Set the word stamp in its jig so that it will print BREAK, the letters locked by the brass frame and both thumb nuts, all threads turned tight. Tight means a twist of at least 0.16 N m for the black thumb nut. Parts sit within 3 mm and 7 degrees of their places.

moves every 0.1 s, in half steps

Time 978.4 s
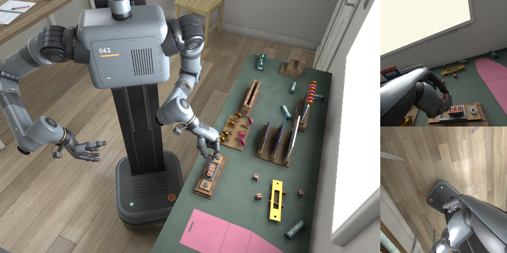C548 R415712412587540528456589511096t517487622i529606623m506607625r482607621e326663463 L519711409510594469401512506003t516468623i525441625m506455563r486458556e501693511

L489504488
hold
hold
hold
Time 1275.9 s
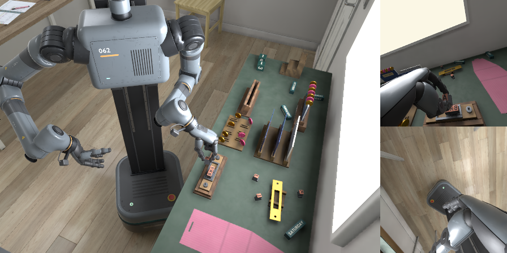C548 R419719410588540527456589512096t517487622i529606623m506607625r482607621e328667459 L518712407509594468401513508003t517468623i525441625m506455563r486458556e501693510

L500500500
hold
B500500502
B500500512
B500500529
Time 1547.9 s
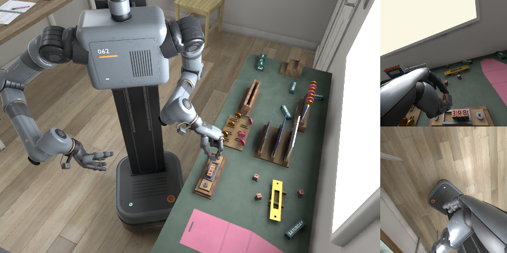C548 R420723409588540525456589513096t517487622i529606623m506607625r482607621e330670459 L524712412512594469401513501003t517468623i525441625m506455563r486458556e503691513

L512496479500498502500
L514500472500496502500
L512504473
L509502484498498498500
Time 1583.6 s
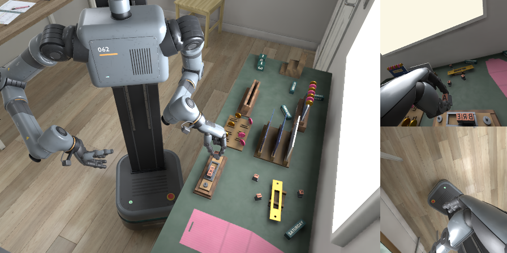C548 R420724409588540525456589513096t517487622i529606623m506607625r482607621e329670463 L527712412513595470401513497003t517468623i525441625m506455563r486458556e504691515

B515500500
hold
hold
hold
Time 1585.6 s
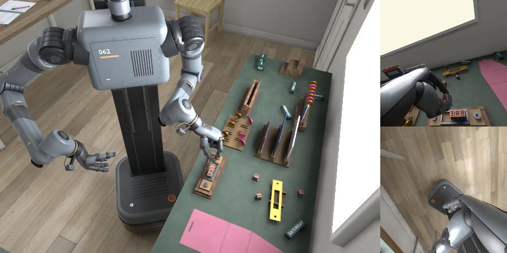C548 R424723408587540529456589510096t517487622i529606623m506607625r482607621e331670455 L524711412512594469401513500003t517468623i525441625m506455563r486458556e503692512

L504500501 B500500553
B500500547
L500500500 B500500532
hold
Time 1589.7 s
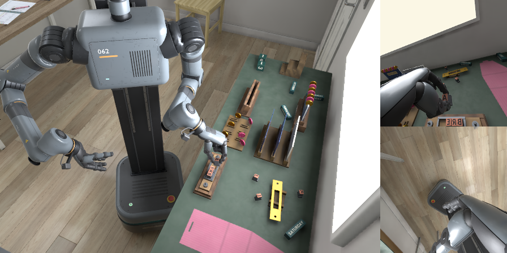C548 R420723409588540525456589513096t517487622i529606623m506607625r482607621e330670459 L527712406513594469401513499003t517468623i525441625m506455563r486458556e503694506

B499500500
B490500500
B476500501
B464500501
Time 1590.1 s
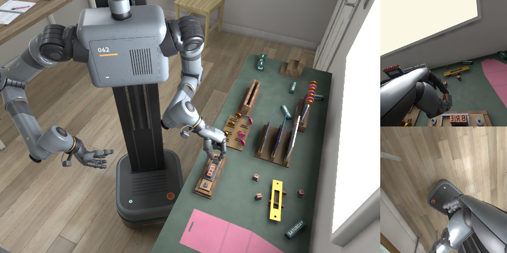C548 R419724414588540525456589513096t517487622i529606623m506607625r482607621e329670463 L526712411513595470401513499003t517468623i525441625m506455563r486458556e503694511

B461500501
B469500500
B484500500
hold
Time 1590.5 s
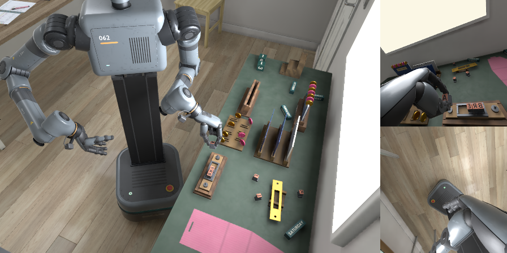C548 R417723428588540525456589512096t517487622i529606623m506607625r482607621e327670477 L523711425513594469401513499003t517468623i525441625m506455563r486458556e500694524

hold
hold
hold
hold
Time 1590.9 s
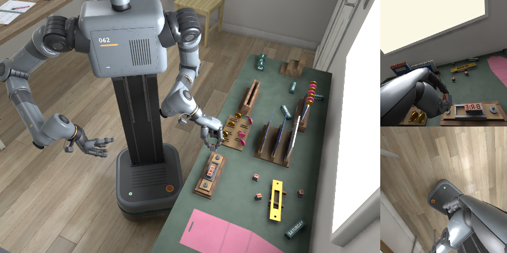C548 R417723426588540525456589513096t517487622i529606623m506607625r482607621e327670476 L524711423513594469401513499003t517468623i525441625m506455563r486458556e500694524

hold
hold
hold
hold
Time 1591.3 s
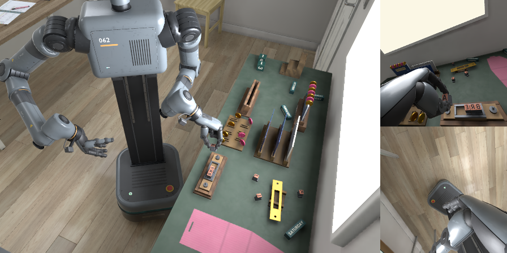C548 R417723426588540525456589513096t517487622i529606623m506607625r482607621e327670476 L524712423513594469401513499003t517468623i525441625m506455563r486458556e500694524

L499496513
L501496520500498500500
L500500525
L500504525
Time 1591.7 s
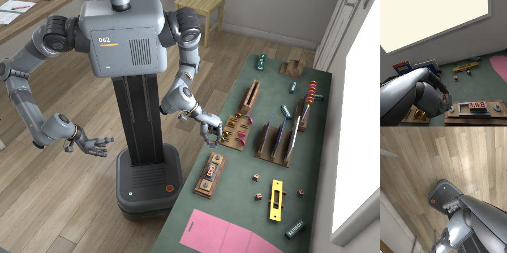C548 R417723426588540525456589513096t517487622i529606623m506607625r482607621e327670476 L524711427513594469401513498003t517468623i525441625m506455563r486458556e500692527

hold
L501500504
hold
L500500500
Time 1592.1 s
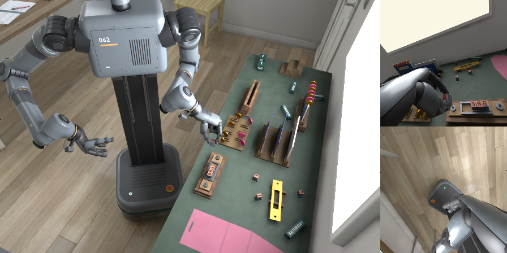C548 R417723426588540525456589513096t517487622i529606623m506607625r482607621e327670476 L524712429513594469401513498003t517468623i525441625m506455563r486458556e500691530

B501500500
B510500500
B524500500
B536500500
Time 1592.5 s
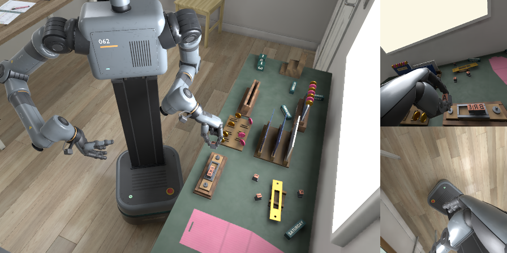C548 R418723420588540525456589512096t517487622i529606623m506607625r482607621e328670471 L525711423513594469401513498003t517468623i525441625m506455563r486458556e501691525

L501504487502498500500 B538500500
B531500500
B516500500
hold
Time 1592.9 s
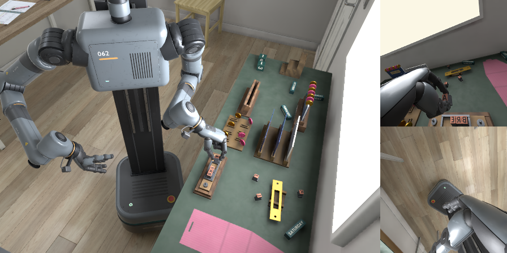C548 R421724407588540525456589513096t517487622i529606623m506607625r482607621e330670458 L527712410513595470401513497003t517468623i525441625m506455563r486458556e503692511

L499496515
hold
hold
hold
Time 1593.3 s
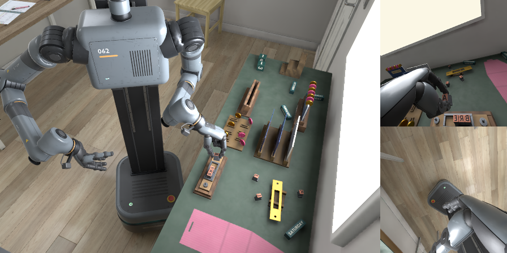C548 R420723409588540525456589513096t517487622i529606623m506607625r482607621e330670459 L527712411513594470401513497003t517468623i525441625m506455563r486458556e503691512

hold
hold
L503496493
L505496478500500502500
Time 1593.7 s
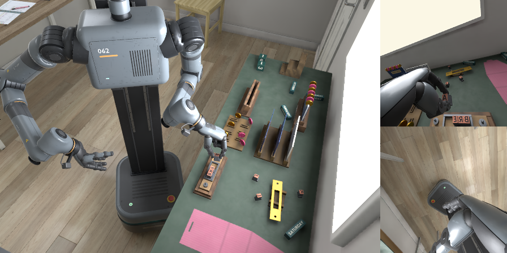C548 R420723409588540525456589513096t517487622i529606623m506607625r482607621e330670459 L527711410513594470401513497003t517468623i525441625m506455563r486458556e503692511

L505500470e509514469
L506502474498500498500e519510475
L505502487e515504486
L502500498
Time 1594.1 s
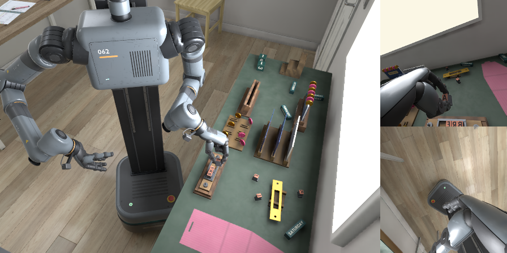C548 R420723409588540525456589513096t517487622i529606623m506607625r482607621e330670459 L528712406514594469401513497003t517468623i525441625m506455563r486458556e505694506

hold
hold
B499500500
B490500500
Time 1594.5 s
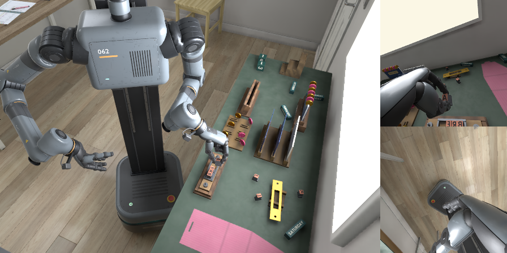C548 R420723409588540525456589513096t517487622i529606623m506607625r482607621e330670459 L528712406514594469401513497003t517468623i525441625m506455563r486458556e505694506

B475500500
B463500500
B461500500
B470500499
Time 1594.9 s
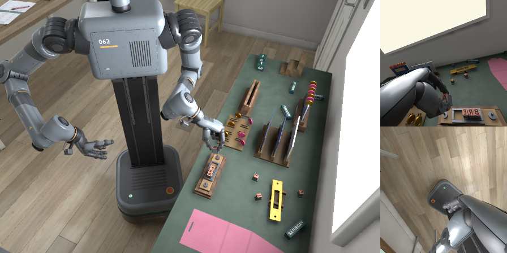C548 R418723425588540525456589512096t517487622i529606623m506607625r482607621e327670472 L525711422514594468401513497003t517468623i525441625m506455563r486458556e503694520

B485500499
hold
hold
hold
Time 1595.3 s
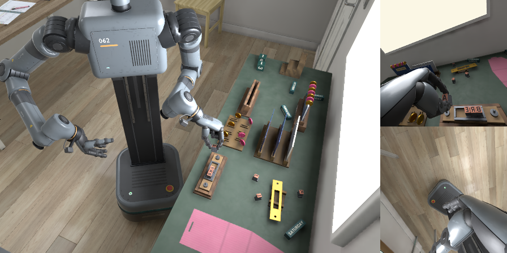C548 R417724425588540525456589513096t517487622i529606623m506607625r482607621e327670476 L525712422513594469401513497003t517468623i525441625m506455563r486458556e502694523

hold
hold
hold
hold
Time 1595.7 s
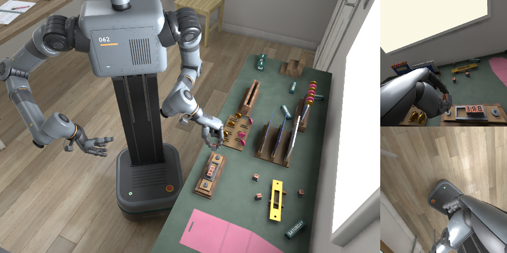C548 R417723426588540525456589513096t517487622i529606623m506607625r482607621e327670476 L525711423514594469401513497003t517468623i525441625m506455563r486458556e502694523

hold
hold
L503506495508500506500
L504518483518502514500
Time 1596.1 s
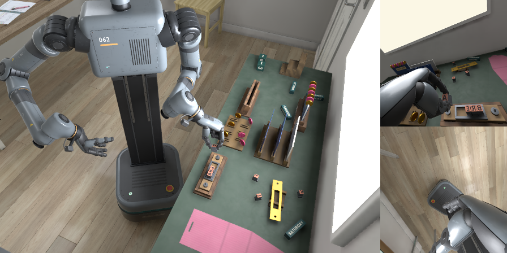C548 R417723426588540525456589513096t517487622i529606623m506607625r482607621e327670476 L525713422510596473401510498003t517468623i525441625m506455563r486458556e502695522

L507540470530502522500e519522430
L510558465536502524500e528520418
L511560475526502517500e513510448
L504554491512500508500e501502485
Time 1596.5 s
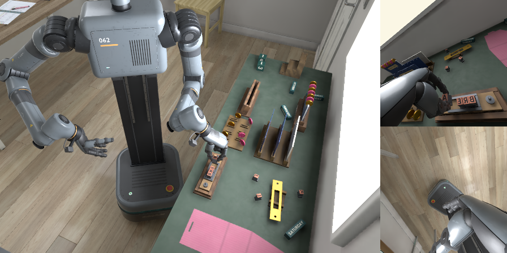C548 R417723426588540525456589513096t517487622i529606623m506607625r482607621e327670476 L527725417497600493400496500003t517468623i525441625m506455563r486458556e505699508

L500540500
L498526500
L500514500
hold
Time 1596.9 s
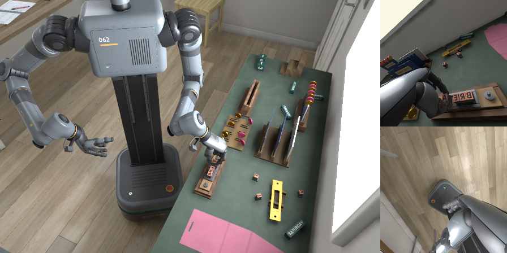C548 R417723426588540525456589513096t517487622i529606623m506607625r482607621e327670476 L527730417496600494400496499003t517468623i525441625m506455563r486458556e505698508

hold
hold
hold
hold
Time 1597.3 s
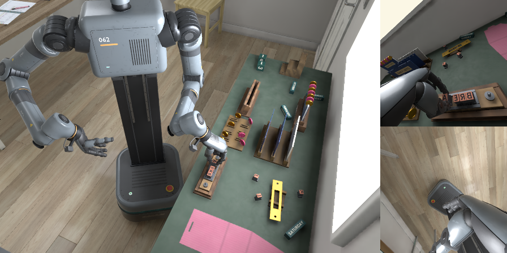C548 R417723426588540525456589513096t517487622i529606623m506607625r482607621e327670476 L527730417496600494400496499003t517468623i525441625m506455563r486458556e505698508

L500502498
L497504495500502502500
L496502493
L499502494
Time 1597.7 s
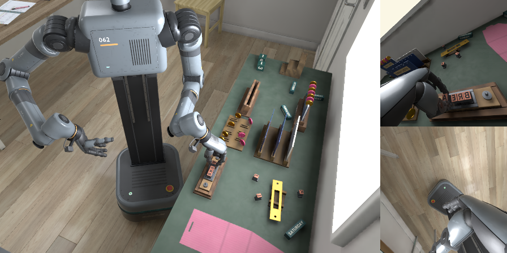C548 R417723426588540525456589513096t517487622i529606623m506607625r482607621e327670476 L527731416495600494400495500003t517468623i525441625m506455563r486458556e505699507

L499504496
L500506498
L500508500
L500508502
